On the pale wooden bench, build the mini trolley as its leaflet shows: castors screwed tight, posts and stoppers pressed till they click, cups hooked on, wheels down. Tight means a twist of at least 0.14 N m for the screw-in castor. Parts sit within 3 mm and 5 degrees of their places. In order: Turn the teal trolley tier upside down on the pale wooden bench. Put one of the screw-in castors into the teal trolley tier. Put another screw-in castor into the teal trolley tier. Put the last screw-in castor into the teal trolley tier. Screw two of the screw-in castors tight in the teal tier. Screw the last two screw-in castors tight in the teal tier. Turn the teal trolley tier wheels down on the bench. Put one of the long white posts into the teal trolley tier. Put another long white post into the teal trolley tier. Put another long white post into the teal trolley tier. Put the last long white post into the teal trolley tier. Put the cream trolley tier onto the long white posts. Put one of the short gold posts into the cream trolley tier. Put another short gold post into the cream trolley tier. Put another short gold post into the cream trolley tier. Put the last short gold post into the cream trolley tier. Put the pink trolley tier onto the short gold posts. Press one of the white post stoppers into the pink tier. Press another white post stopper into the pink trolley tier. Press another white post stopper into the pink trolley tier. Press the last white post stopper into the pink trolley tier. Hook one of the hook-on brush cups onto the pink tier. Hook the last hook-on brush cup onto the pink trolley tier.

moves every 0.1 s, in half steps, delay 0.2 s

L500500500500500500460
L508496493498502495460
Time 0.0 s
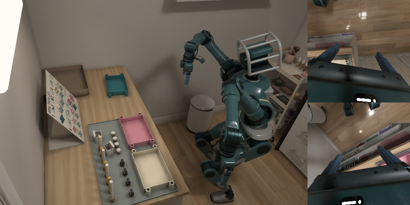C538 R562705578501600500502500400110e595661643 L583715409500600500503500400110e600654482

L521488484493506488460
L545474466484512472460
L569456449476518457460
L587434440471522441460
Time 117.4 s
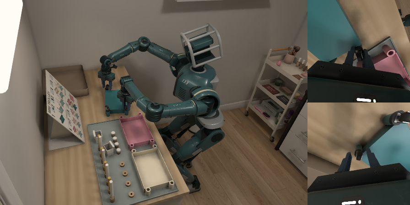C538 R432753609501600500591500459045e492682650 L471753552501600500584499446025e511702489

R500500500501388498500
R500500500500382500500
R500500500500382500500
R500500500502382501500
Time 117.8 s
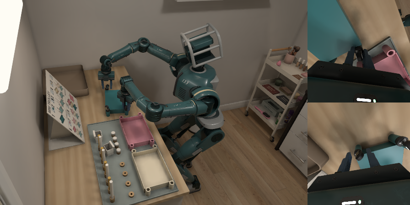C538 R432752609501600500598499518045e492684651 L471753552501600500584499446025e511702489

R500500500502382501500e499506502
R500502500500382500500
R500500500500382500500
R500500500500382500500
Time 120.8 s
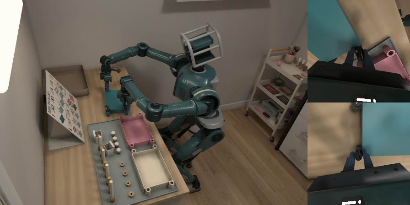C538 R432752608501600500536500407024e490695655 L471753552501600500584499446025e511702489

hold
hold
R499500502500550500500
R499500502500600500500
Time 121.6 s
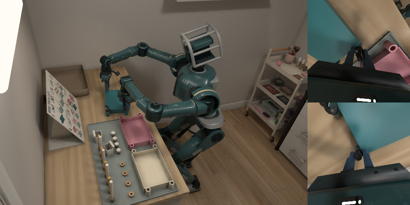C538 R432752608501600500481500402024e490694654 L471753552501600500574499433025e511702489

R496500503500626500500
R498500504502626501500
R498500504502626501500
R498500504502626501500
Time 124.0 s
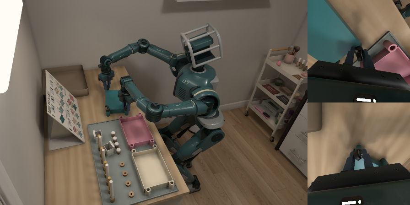C538 R432753609501600500561499580024e491687652 L471753552501600500573499432025e512702489

R500500500500500500500
R500500500500516500500
R499500502500538500500
R500500500500536500500
hold
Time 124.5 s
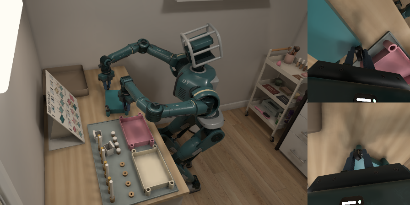C538 R432753609501600501566499575024e491687652 L471753552501600500573499432025e512702489

hold
R500500500500498500500 L500500500500494500500
R500500500500492500510 L500500500500490500510
R500500500500492500507 L500500500500492500506
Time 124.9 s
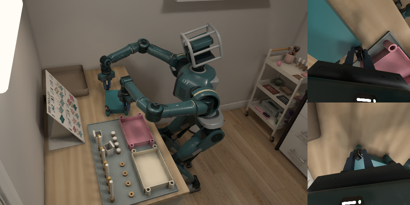C538 R432753609501600501574499567024e491686652 L471753552501600500574499432025e512702489

hold
L500500500500498500500
hold
hold
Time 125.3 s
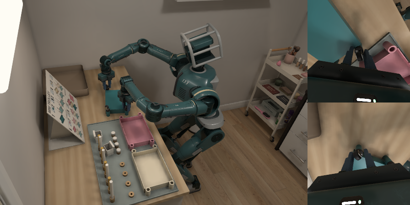C538 R432753609501600501571499570031e491686652 L471753552501600500576499435031e512702489

R499492502 L500492500
R499482502 L500482500
R500464500 L500464500
R504452497 L499450497
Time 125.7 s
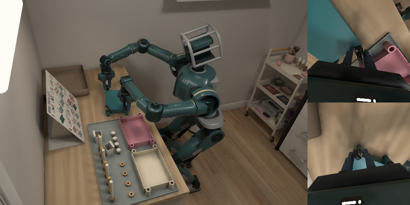C538 R432752609501600501571499570031e491686652 L471752552501600500577499436031e512702489

R512444493 L493442488
R522446486500500500511 L484444474500500500511
R543458476 L469456454
R560472463 L456472434
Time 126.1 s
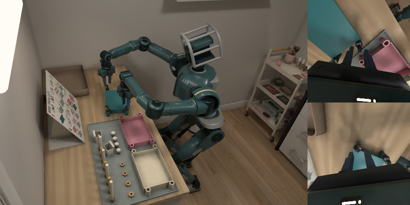C538 R434742608501600500571499570031e493682652 L470742550501600500577499436031e512698489

R579484452e518468513 L445484417
R589492445e518468509 L437492409
R594498444 L440496413
R592500444 L449498426
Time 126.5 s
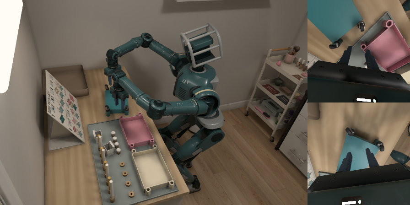C538 R447736600500600501571499570042e496676655 L460736536501600500577499436042e514695486

R584500447 L464498447
R573500455 L476500466
R552500470 L488500483
R531500482
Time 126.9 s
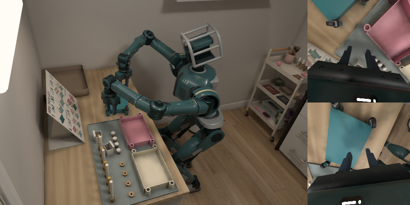C538 R465736589500600501571499570042e499671654 L451736522501600500577499436042e514695485

R516500490
hold
hold
hold
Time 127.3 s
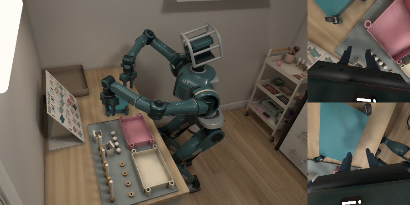C538 R471736585501600501571499570042e499670653 L450736521501600500577499436042e514695485

B500498500
B501493501
B502486501
B503479502
B504472502
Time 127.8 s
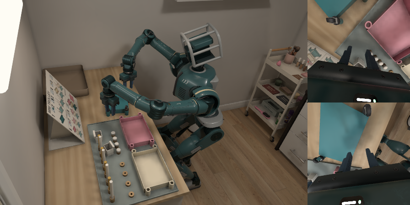C538 R471736587501600501571499570042e499670654 L450736522501600500577499436042e514695486

B505468502
B505466502
B505466503
B505468503
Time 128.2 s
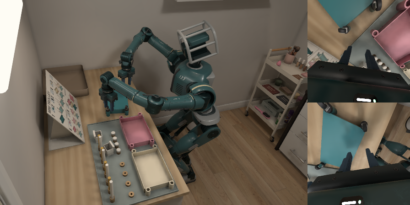C538 R467736597501600501571499571042e495670664 L446736533501600500577499436042e511695496

B504471502
B503476502
B502482501
B502490501
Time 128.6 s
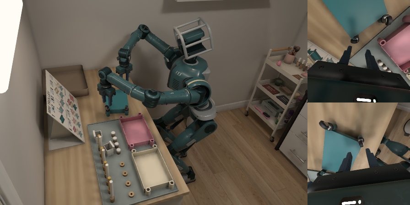C538 R462736609501600501570499571042e490670676 L442736544501600500578499437042e507695508

hold
hold
hold
hold
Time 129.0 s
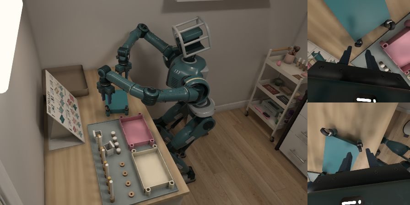C538 R461736612501600501570499571042e488670681 L441736548501600500578499437042e505695513

hold
R500500500500490500500 L500500500500490500500
R500500500500476500500 L500500500500476500500
R500500500500454500500 L500500500500454500500
R500500500500432500500 L500500500500434500500
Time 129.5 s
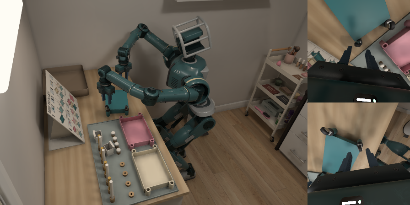C538 R461736612501600501568499573042e488670680 L441736547501600500579499439042e506695513

R500500500500416500500 L500500500501416498500
R500500500502404501500 L500500500501406498500
R500500500502400501500 L500500500500400500500
R501500498500400500500e494514504 L500500500500400500500
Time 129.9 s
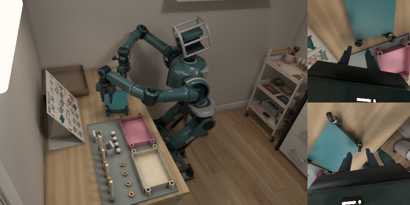C538 R461736612501600500531499595042e486673681 L441736547501600500598499478042e506694513

R500500500500398500500 L500500500500398500500
R500500500500400500500 L500500500503400499500
R500502500500400500500 L500500500503400499500
R501502498500398500500 L500500500501400498500
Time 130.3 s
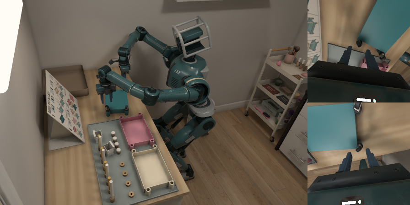C538 R461736612500600501460500592042e485676682 L441736547501600500588500548042e506694512

R501500498500398500500e497510501 L499500502498400499500
R500500500502400501500 L500500500500400500500
R500498500502400501500 L500500500500400500500
R500500500500398500500 L501500498501398498500
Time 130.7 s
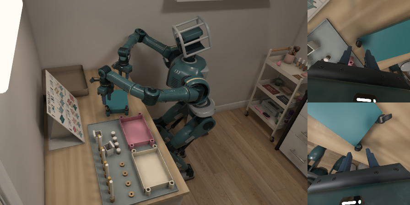C538 R461736612500600500409500542042e483680683 L441736548500600500535500594042e506694512

R500500500500398500500 L499500502501400498500
R500502500500400500500 L500500500501400498500
R501504498502402501500e496508498 L500498500500400500500
R500506500502408501500 L500500500500398500500
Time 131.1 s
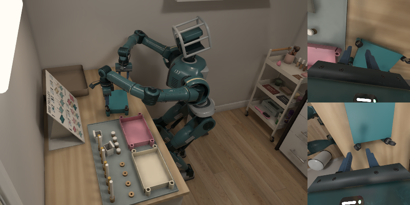C538 R461736612500600500404500471042e482683683 L441736547500600500464500593042e506693512

R503514499500426500500 L500500500501400498500
R502520501500446500500 L500500500501400498500
R500522500500468500500 L500500500501400498500
R500516500500486500500 L500500500503400499500
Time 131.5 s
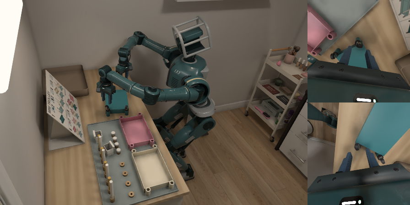C538 R461737612500600500440500420042e482686683 L441736547500600500411500546042e506693512

R500510500 L500504500503402499500
L500508500500410500500e503492499
L500514500500428500500
L500518500501448498500
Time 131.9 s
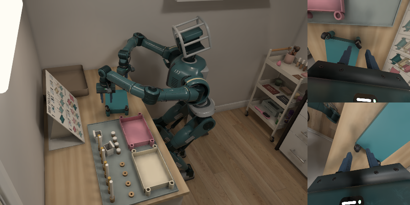C538 R461741612500600500453500412042e481688684 L441736547500600500403500477042e506692512

L500520500501470498500
L500518500500486500500
L502510501
hold
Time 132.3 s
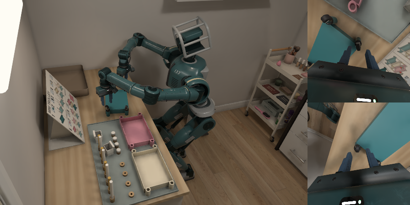C538 R461741612500600500453500412042e481688684 L441740547500600500419500441042e506692512

L500500500
hold
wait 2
R501508503500500500496 L502510501500500500496
R500518504 L502520501
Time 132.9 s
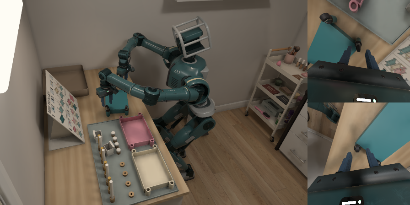C538 R461741612500600500452500412042e481688684 L441741547500600500420500439042e507693511

R501534507 L502534501
R499544506 L502542501
R500542504 L502544501
R500534500 L501536498
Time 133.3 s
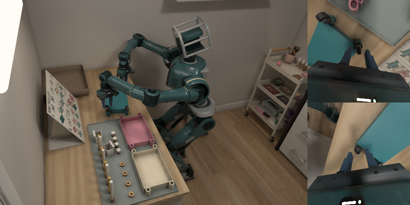C538 R461746613500600500452500412038e481690684 L441746548500600500420500439038e507695511

R500524500 L501524498
R500516500 L500514500
hold
hold
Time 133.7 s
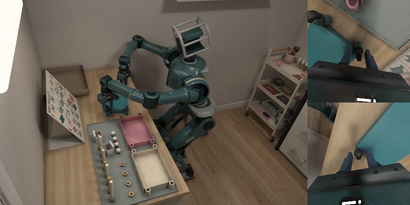C538 R461752613500600500452500412038e480694685 L442753547500600500420500439038e507698510

R500500500502500501462 L500500500500500500462
hold
R500500500500500500500
hold
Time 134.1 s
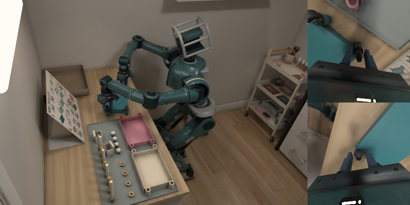C538 R461753613500600500452500412033e480694685 L442753548500600500420500439030e506699510

hold
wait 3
R500500500500546500500e501490498 L500500500500548500500
R500500500498594499500 L500500500500598500500
R500500500498616499500 L500500500499622502500
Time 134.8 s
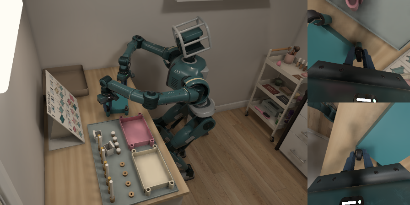C538 R461753613500600500452500412024e480694685 L442753548500600500420500439024e506699510

R500500500498618499500e503488499 L499500502499624502500
R498500499497616501500 L500500500499622502500
R498500499497618501500 L500500500499624502500
R500500500498618499500 L499500502498624504500
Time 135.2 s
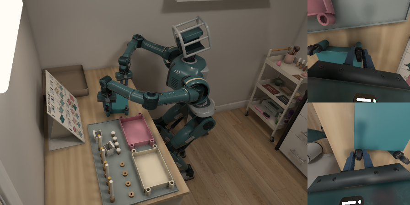C538 R461753613500600501406500466024e481692685 L442753547501600500401501512024e506700510

R500500500498616499500e503486499 L499500502499624502500
R500500500500616500500 L499500502501624503500
R498500499499618502500 L500500500501624503500
R498500499497618501500 L500500500499624502500
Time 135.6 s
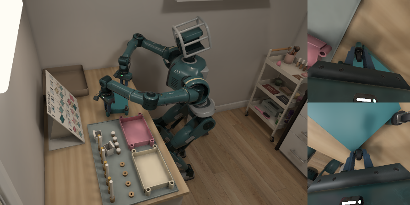C538 R461753613500600500412500548024e481690684 L441753548501600500446501584024e506700510

R500500500498616499500 L502500501499624502500
R500500500498618499500e504480495 L502500501499624502500
R501500498498618499500 L500500500499624502500
R501500498498618499500 L498500499499624502500
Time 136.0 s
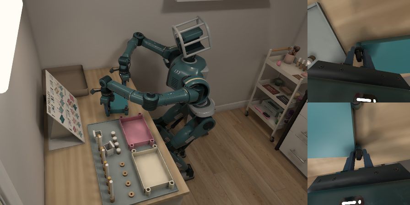C538 R461753613500600500476500597024e481688684 L442753548500600500531500595024e506701510

R500500500498618499500 L498500499499624502500
R500500500497616501500 L500500500499622502500
R500500500497618501500 L500500500499624502500
R500500500497616501500 L500502500501624503500
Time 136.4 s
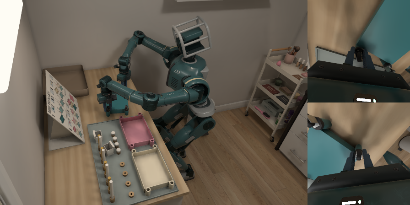C538 R461753613500600501557499582024e482684683 L442753548501600500593499536024e506702510

R500500500498610499500e505480494 L500502500501624503500
R500500500500572500500 L500502500501624503500
L498500499499624502500
L498500499499624502500
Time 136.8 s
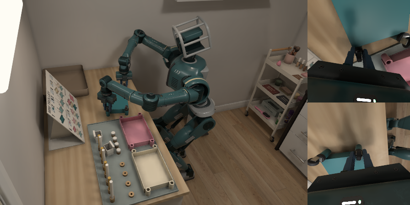C538 R461753613501600500599499515024e483681682 L442753548501600500587499451024e506702510

R500498500499500502500 L498500499501624503500
L500500500501622503500
L500500500501614503500
L500500500499574502500
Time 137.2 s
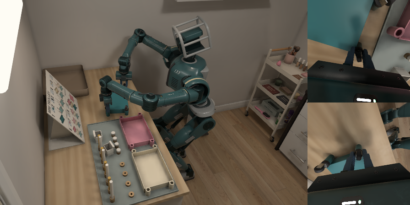C538 R461753613500600500600500502024e483680682 L442753548501600500517500401024e506703510

L500500500500530500500
L500500500500506500500
hold
R498500499500500500521 L500500500500500500521
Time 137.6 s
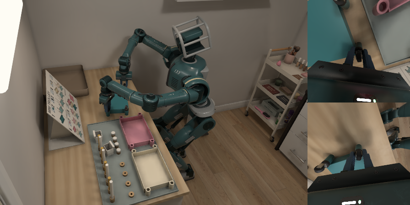C538 R462753613500600500600500502024e483680682 L442753548500600500463500407024e506703510

hold
hold
L500500500
hold
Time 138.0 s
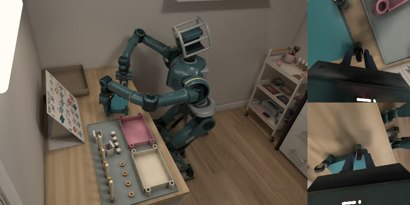C538 R461753613501600500600499502033e483680682 L441753548500600500463500407037e506703510

hold
R500500500500492500500 L500500500500492500500
R500500500500454500500 L500500500500450500500
R500500500502412501500 L497500501501406498500
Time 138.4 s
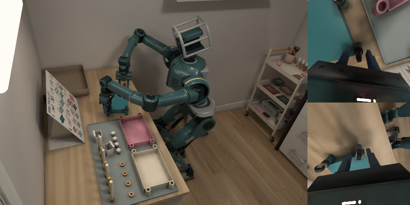C538 R461753613500600500600500502045e483680682 L441753548500600500463500407045e506703510

R500500500502390501500 L497500501501382498500
R500500500500384500500 L499500502501376498500e502490501
R501500503500384500500 L500500500500376500500
R499500502500384500500e497512505 L500498500500376500500
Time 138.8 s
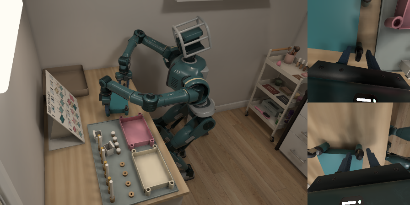C538 R461753613500600501586500551045e482683682 L441753548501600500517500401045e506703510

R500500500502384501500 L500500500503374499500
R501500498502384501500 L501500498503374499500
R501500498502384501500 L501502498501376498500
R500500500500384500500e498510504 L500500500501376498500
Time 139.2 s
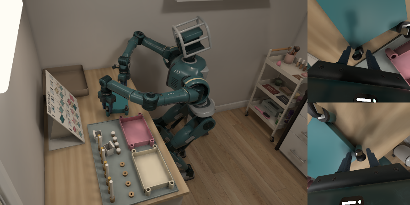C538 R461753613500600500520500598045e482686684 L441753548500600500587500451045e506701510

R500500500500384500500 L499500502501376498500
R500500500500384500500 L500500500500376500500
R500500500502386501500 L500500500500376500500
R500500500502386501500 L500498500501376498500
